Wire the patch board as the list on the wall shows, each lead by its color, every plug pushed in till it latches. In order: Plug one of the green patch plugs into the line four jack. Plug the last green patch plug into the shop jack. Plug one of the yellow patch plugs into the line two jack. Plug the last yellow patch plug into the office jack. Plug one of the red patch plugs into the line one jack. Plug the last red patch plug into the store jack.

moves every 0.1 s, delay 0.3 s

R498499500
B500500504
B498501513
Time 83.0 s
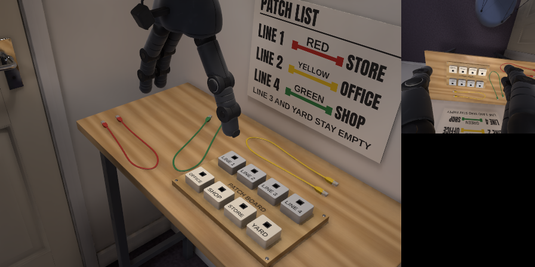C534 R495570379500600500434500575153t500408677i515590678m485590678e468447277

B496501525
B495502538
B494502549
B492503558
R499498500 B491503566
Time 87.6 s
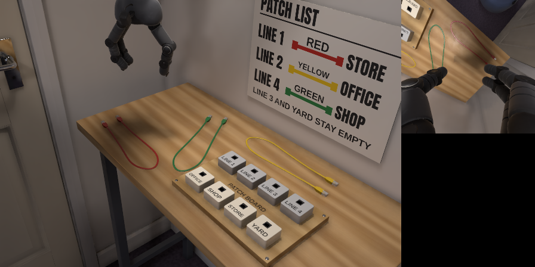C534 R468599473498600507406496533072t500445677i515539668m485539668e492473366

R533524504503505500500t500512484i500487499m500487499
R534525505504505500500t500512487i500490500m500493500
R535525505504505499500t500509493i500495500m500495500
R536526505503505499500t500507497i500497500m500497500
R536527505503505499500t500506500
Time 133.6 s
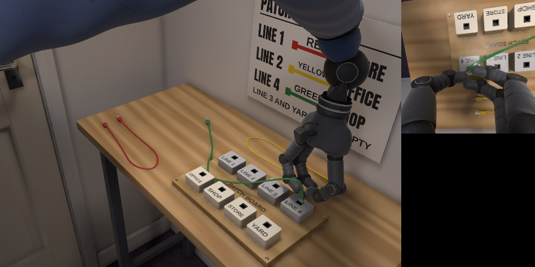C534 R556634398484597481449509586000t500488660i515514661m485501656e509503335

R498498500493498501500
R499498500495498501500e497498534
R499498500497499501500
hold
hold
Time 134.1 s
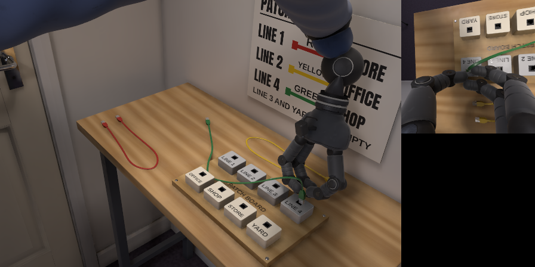C534 R556635399481593467446518582000t500488660i515514661m485501656e508501352

hold
hold
hold
hold
hold
R498499499502500501500e500502505
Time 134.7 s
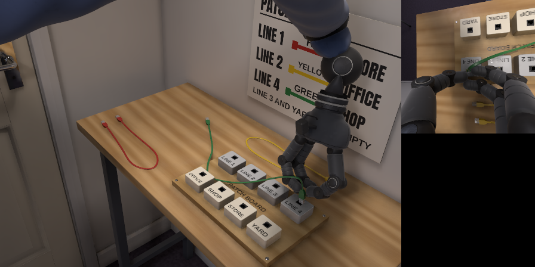C534 R556635399481592466445519582000t500488660i515514661m485501656e508500355

R498499499503501502500e500501505
R499498498504502503500e501502504
R499498498504502504500e501503504
R499499499504502504500e500503505
R498499499503501503500
R498498499
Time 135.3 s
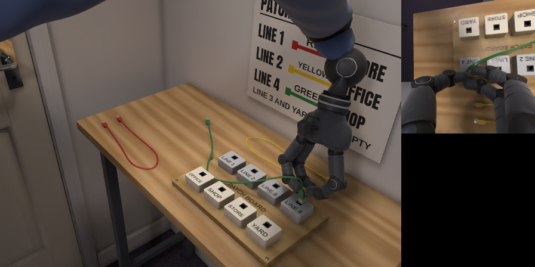C534 R555635399476593471446512583000t500488660i515514661m485501656e507499354

hold
hold
hold
hold
hold
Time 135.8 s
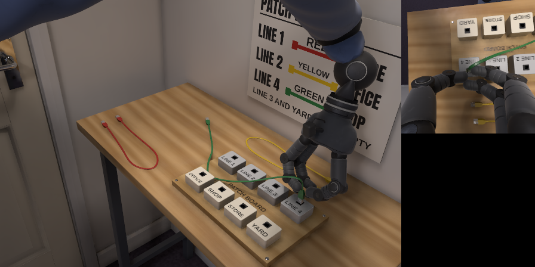C534 R555635399473593474447508584000t500488660i515514661m485501656e507499353

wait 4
R498499499
hold
R498500499
R499498499
hold
hold
R498498499
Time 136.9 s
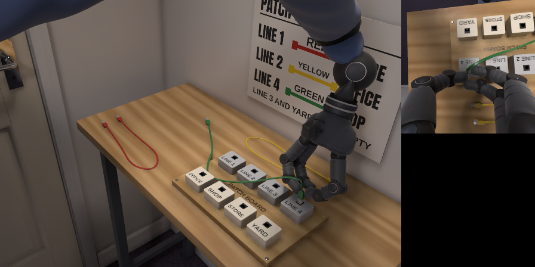C534 R555635399473593474447509584000t500488660i515514661m485501656e507499353

hold
hold
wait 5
Re499501510
Re498498513
Re498498512
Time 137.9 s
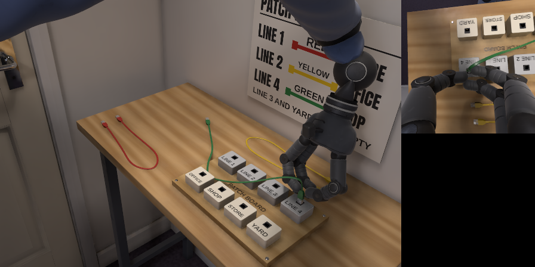C534 R555635399473593474447509584000t500488660i515514661m485501656e507499353

hold
R498499499
hold
R499498499
hold
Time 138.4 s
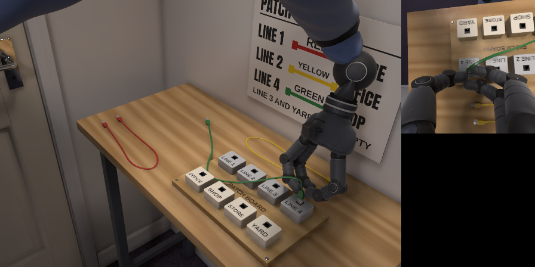C534 R555635399473593474447509584000t500488660i515514661m485501656e506496355

hold
hold
hold
hold
hold
